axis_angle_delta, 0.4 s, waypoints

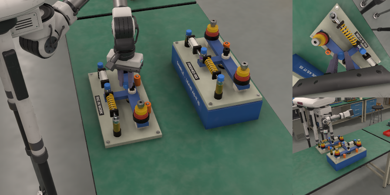R 451 -223 952, 0 0 -100, -71 70 0, 21. Base. Camera 4 -1168 1837, 36 65 -67, 87 -49 -1

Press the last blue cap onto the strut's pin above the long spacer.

position: -6.6 -6.7 -1.0; rotation: -0.69 0.71 0.11 0.2; gripper: 0.0
base: 0.0 0.0 0.0
